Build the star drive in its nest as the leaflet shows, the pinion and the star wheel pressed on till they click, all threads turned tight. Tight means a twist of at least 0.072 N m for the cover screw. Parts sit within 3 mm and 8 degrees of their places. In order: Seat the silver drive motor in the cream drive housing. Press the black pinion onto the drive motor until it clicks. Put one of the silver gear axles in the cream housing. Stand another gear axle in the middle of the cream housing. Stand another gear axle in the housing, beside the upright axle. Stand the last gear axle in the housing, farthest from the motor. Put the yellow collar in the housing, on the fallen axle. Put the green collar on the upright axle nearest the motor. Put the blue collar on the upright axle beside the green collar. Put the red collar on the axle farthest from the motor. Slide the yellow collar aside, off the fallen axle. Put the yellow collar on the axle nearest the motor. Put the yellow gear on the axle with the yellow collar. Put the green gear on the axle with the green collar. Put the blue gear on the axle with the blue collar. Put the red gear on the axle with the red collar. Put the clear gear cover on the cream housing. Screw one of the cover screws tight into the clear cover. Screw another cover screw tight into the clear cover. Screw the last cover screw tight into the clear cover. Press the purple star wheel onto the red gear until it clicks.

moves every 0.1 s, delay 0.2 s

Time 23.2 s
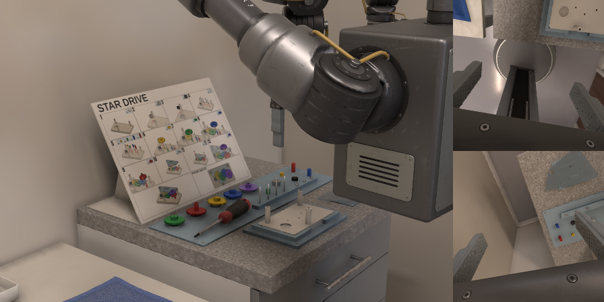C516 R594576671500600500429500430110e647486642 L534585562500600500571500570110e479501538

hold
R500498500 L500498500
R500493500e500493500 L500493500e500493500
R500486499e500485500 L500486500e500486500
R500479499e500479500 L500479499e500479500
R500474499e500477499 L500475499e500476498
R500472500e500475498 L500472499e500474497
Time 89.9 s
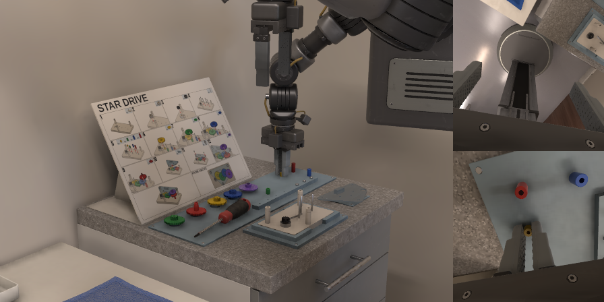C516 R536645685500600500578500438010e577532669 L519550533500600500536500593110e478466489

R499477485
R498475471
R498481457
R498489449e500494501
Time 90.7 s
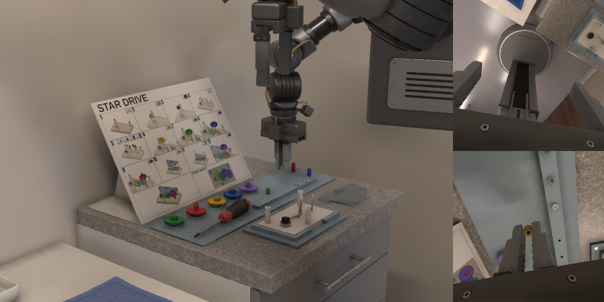C516 R535633661500600501578500438010e581525671 L519550532500600500536500593110e478466489

R497495446
R497495445
R498495445e471504489
R497494445e464503484
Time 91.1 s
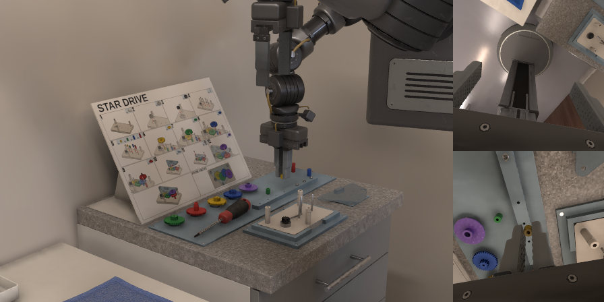C516 R533631639500600500578500438010e575526669 L519550533500600500536500593110e478466489

R497494446
R497495446
R497495449
R498495453
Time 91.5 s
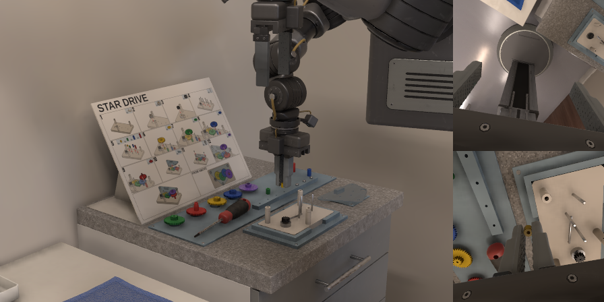C516 R532629617500600500578500438010e561528663 L519550533500600500536500593110e479466489

R498496464
R499498475
R499499487
hold
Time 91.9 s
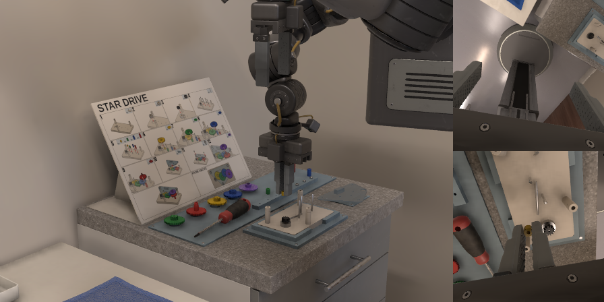C516 R530627599500600500578500438010e546531653 L519550532500600500536500593110e479466489

hold
hold
hold
hold
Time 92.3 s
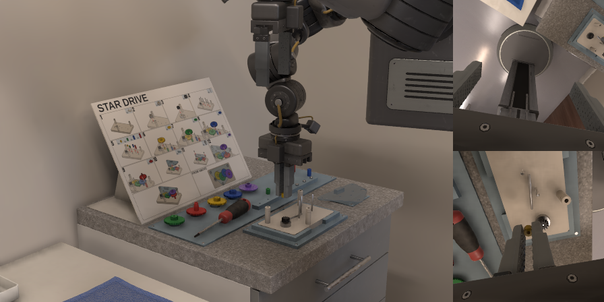C516 R530627597500600500578500438010e544532650 L519550533500600500536500593110e479466489

R505502500
R508505500
R507508500
R504509500e501504500
R501508500
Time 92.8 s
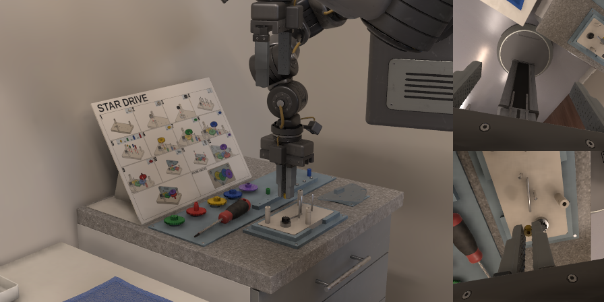C516 R532628597500600500578500438010e544533651 L519550532500600500536500593110e478466489

R499507500
hold
hold
hold
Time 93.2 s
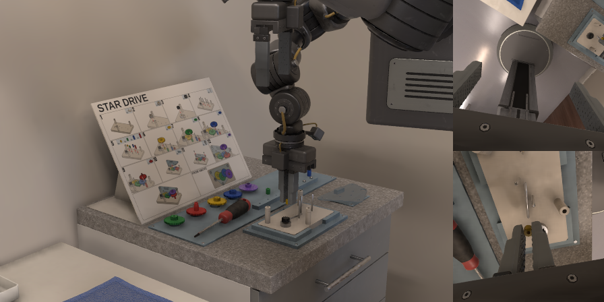C516 R533631597500600500578500438010e545535650 L519550533500600500536500593110e478466489

R501505500
R500510500
R500516500
R500518500
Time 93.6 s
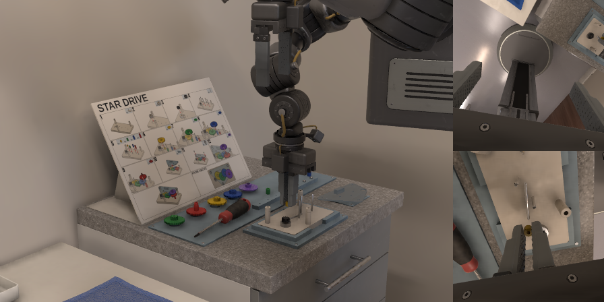C516 R533633597500600500578500438010e545536650 L519550533500600500536500593110e478466489

R501517500
R500513500500500501510
R500507500500500501508
hold
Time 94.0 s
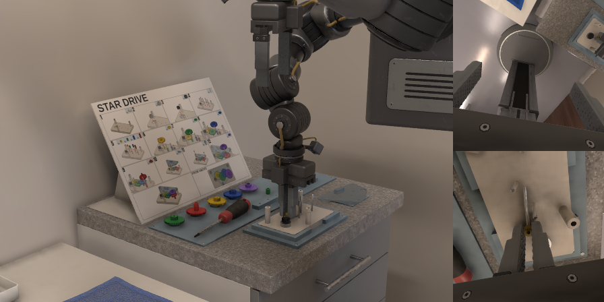C516 R533640598500600500578500438010e546541650 L519550533500600500536500593110e478466489

hold
hold
hold
hold
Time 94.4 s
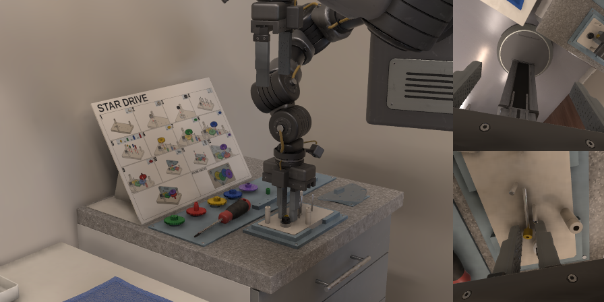C516 R533641597500600500578500438018e547542649 L519550533500600500536500593110e478466489

R500492499500500500505
R500482500
R499468503
R499459507e497467509
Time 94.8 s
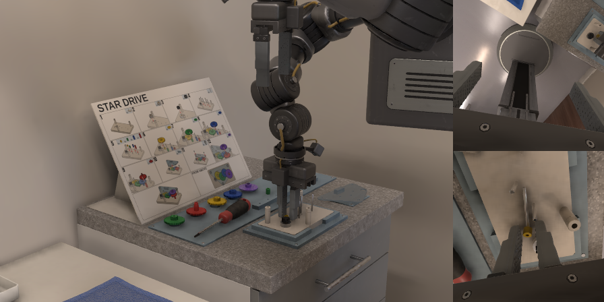C516 R533639597500600500578500438020e547541650 L519550533500600500536500593110e478466489

R497458519
R495465532
R493483544
R493501550
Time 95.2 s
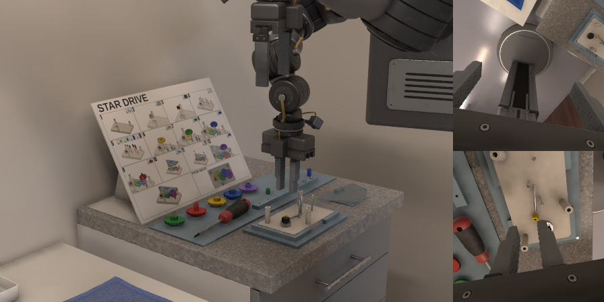C516 R532623603499600500578501438023e547530654 L519550532500600500536500593110e478466489

R493516552
R492522551
R491524548e520504509
R491524548
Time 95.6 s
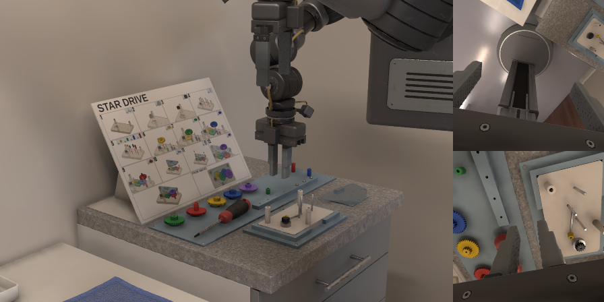C516 R529625623500600500578500438023e561525663 L519550533500600500536500593110e479466489

R492523546
R494522542
R496517533
R496511523
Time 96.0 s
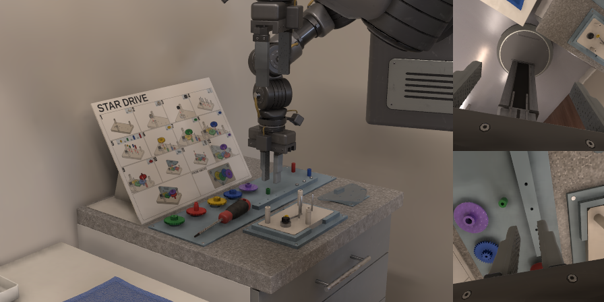C516 R526634642500600500579500438023e568528666 L519550532500600500536500593110e478466489

R498505511
hold
hold
hold
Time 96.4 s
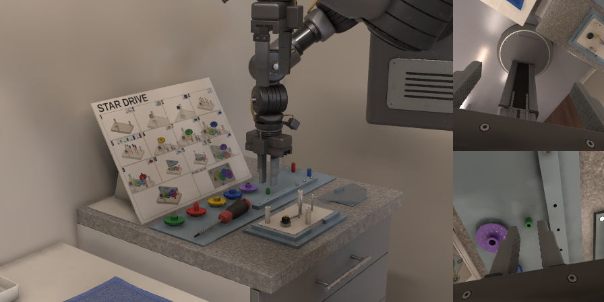C516 R525639650500600500579500438023e569530666 L519550533500600500536500593110e478466489

R500506500
R500512500
R500515500
R500513500
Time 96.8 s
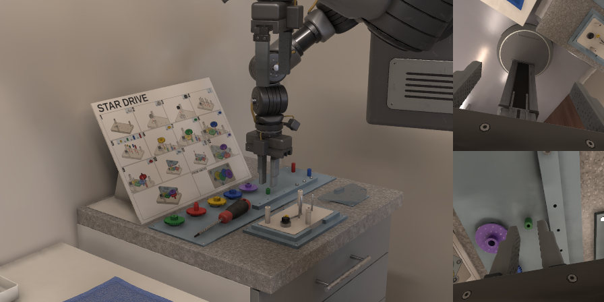C516 R525640650500600500578500438023e569530666 L519550533500600500536500593110e478466489

R500508500
hold
hold
R501499499500500500477
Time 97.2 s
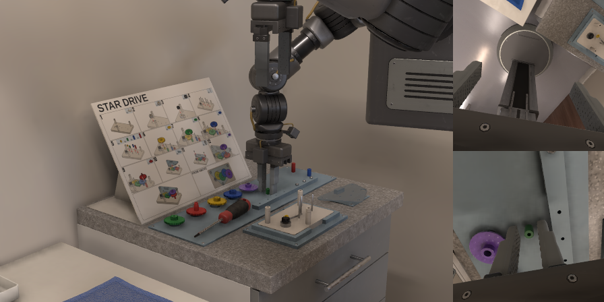C516 R525644650500600500578500438023e568534665 L519550533500600500536500593110e478466489

hold
R500500500
hold
hold
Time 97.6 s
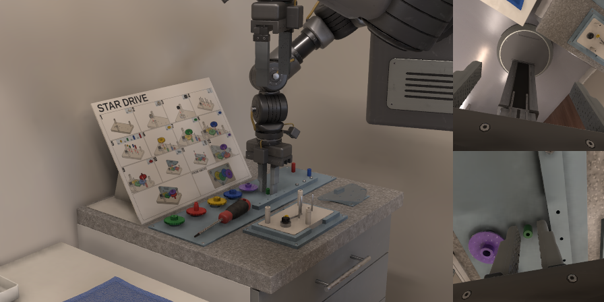C516 R525644650500600500578500438015e568534665 L519550533500600500536500593110e478466489

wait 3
R500493499
R501484497
R503476487
R507474476e501484504
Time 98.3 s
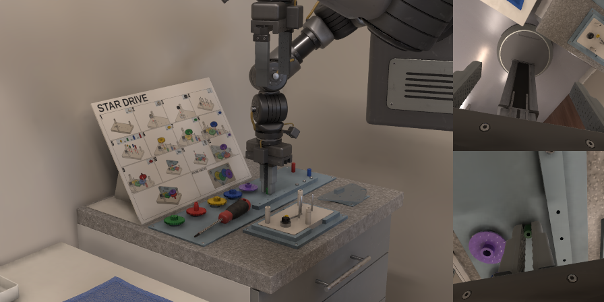C516 R525644650500600500578500438010e568533665 L519550533500600500536500593110e478466489

R510479463
R511485454
R513490449
R513491449
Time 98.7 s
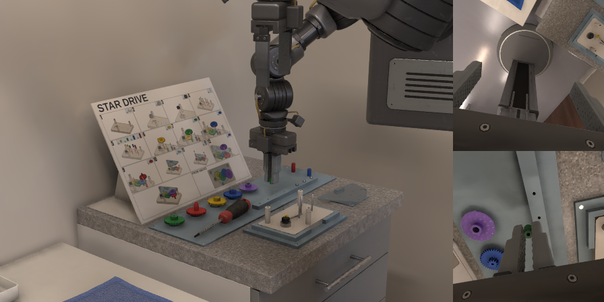C516 R527634641499600500578501438010e569528667 L519550533500600500536500593110e478466489

R513492450
R513491450e472504484
R513492452e469503482
R511492457
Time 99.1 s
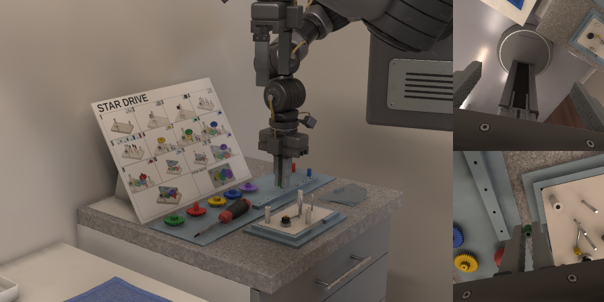C516 R532630621499600500578501438010e563530663 L519550533500600500536500593110e478466489

R509494467
R506496478
R503499489
hold
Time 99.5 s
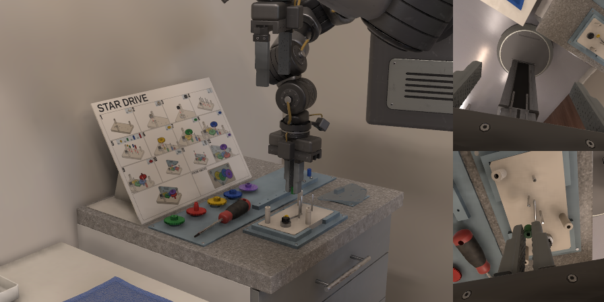C516 R536627603500600500578500438010e551531656 L519550532500600500536500593110e478466489

hold
hold
R504502501
R508505501
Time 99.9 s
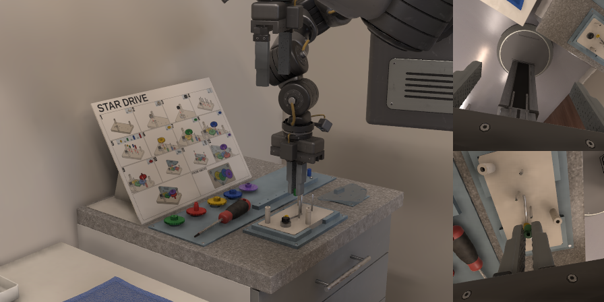C516 R537627600500600500578500438010e548532654 L519550533500600500536500593110e478466489

R507508501
R503509501
R500508501
R500507500
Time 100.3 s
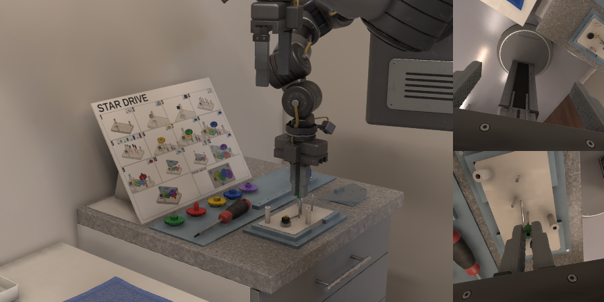C516 R539628600500600500579500438010e550534655 L519550532500600500536500593110e478466489

R500504500
hold
hold
hold
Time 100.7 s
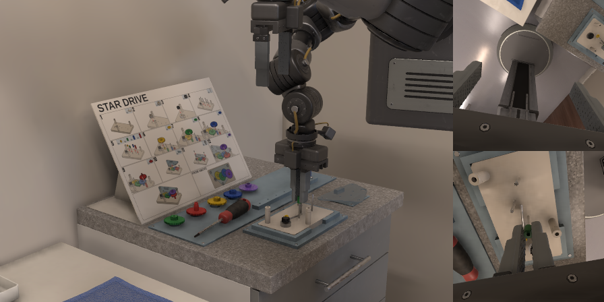C516 R539631601500600500578500438010e551536655 L519550533500600500536500593110e478466489

R500504500
R500510500
R500516500
R500519500
R500517500
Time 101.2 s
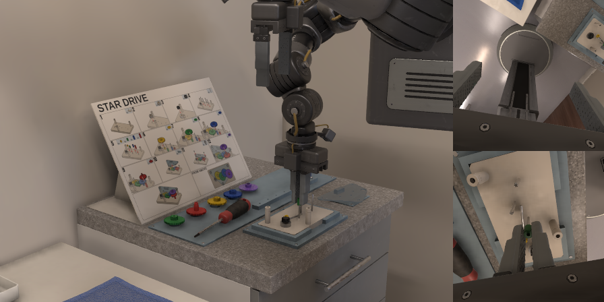C516 R539633601500600500578500438010e551537655 L519550533500600500536500593110e478466489

R500513500500500500510
R500507500500500500508
hold
hold
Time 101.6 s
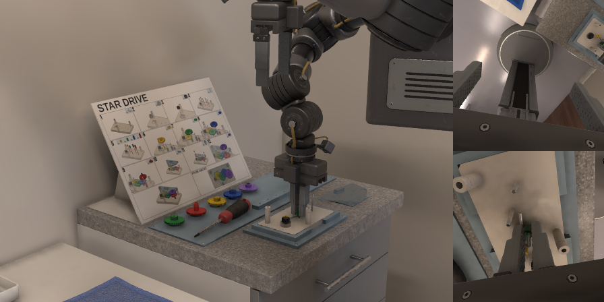C516 R539640601500600500578500438010e553542654 L519550533500600500536500593110e478466489

hold
hold
hold
hold
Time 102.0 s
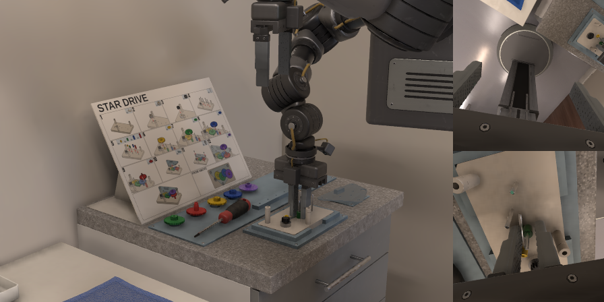C516 R539641601500600500579500438018e553542654 L519550532500600500536500593110e478466489

hold
R500491500500500500505
R500480500
R500466504e495473506
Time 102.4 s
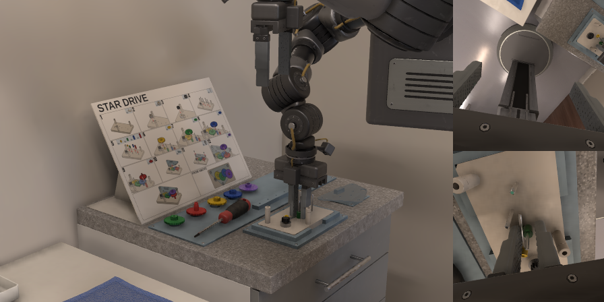C516 R539641601500600500578500438018e553542654 L519550533500600500536500593110e478466489

R502457511
R505460526
R508470540
R510488552
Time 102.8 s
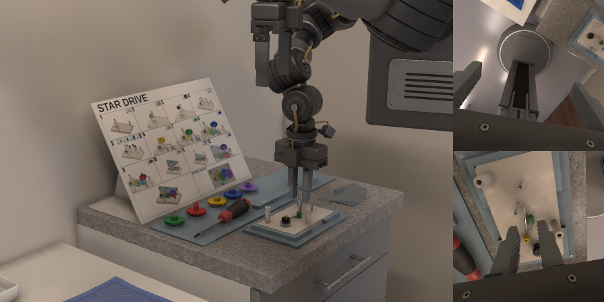C516 R540628603500600500579500438023e552533657 L519550532500600500536500593110e479466489

R510503556
R510511557e553495520
R510513556e547496514
R509513556e543496511
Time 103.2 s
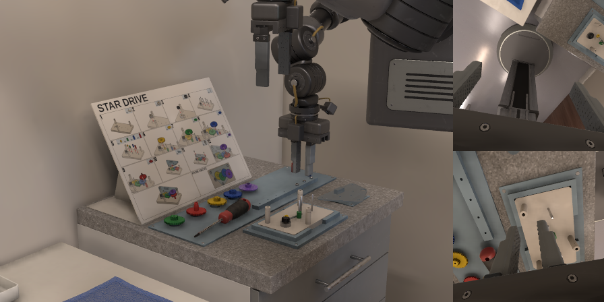C516 R543622622500600500578500438023e572525668 L519550533500600500536500593110e479466488

R510513555e536498507
R510513556
R510514556
R509513556
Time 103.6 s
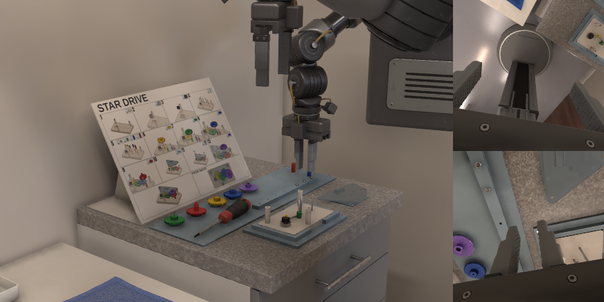C516 R547627645501600500579499438023e589523673 L519550532500600500536500593110e478466489

R510513556
R509513553
R508512549e500502500
R507509539
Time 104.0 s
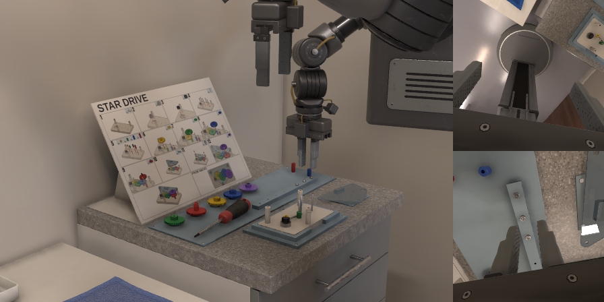C516 R552633668500600499579499438023e598524674 L519550533500600500536500593110e479466489

R504505527
R502503513
hold
hold
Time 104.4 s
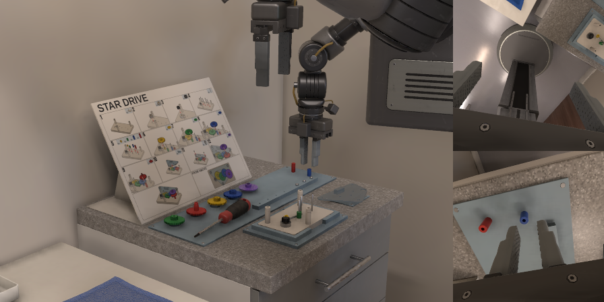C516 R555637685500600499579500438023e598525674 L519550533500600500536500593110e479466488

hold
R500505499
R500511499
R500515500
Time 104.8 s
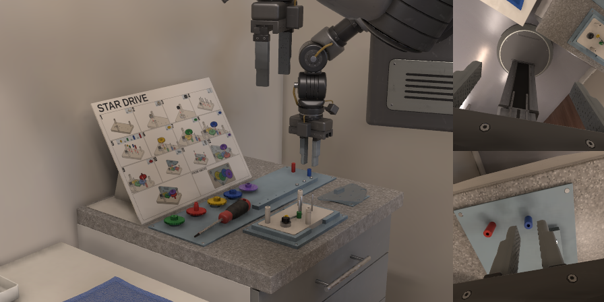C516 R555637686500600500579500438023e598525673 L519550532500600500536500593110e479466488

R500514500
R500508500
hold
hold
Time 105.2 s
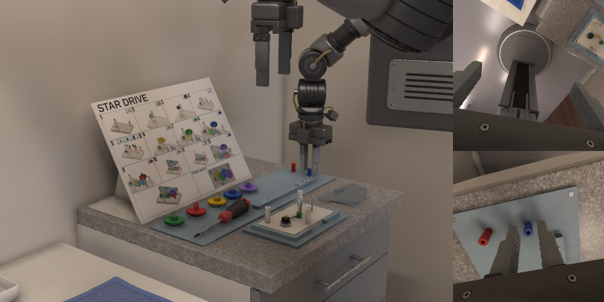C516 R555642686500600500578500438023e596528673 L519550533500600500536500593110e479466488

R500500499500500500477
hold
R500500500
hold
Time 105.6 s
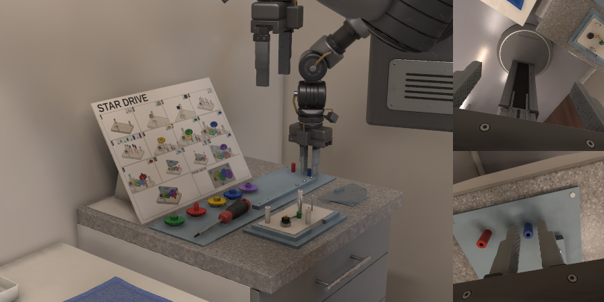C516 R555643685500600500578500438023e595528673 L519550532500600500536500593110e479466488

hold
hold
R500492499
R499483496
